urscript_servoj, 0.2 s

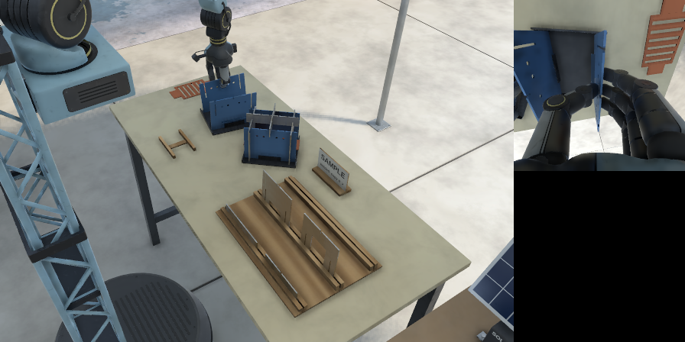R joints -27 67 3 96 0 10 -50, 656 346 984, 8 10 -99, 22 97 12, 0, tips 0 -11 174, 30 9 177, 0 9 177, -30 9 177. Torso joints 895. Camera -106 -1020 1940, 41 61 -67, 83 -56 0
servoj([-0.4651, 1.1760, 0.0533, 1.6673, 0.0050, 0.1777, -0.8656])
rq_move(255)
set_thumb([0.000, -0.011, 0.174])
set_index([0.030, 0.009, 0.177])
set_middle([0.000, 0.009, 0.177])
set_ring([-0.030, 0.009, 0.177])
set_torso([0.895])

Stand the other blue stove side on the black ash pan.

servoj([-0.4755, 1.1830, 0.0464, 1.6517, 0.0073, 0.2041, -0.8594])
set_thumb([0.000, 0.011, 0.162])
set_index([0.030, -0.004, 0.172])
set_middle([0.000, -0.004, 0.172])
set_ring([-0.030, -0.003, 0.172])
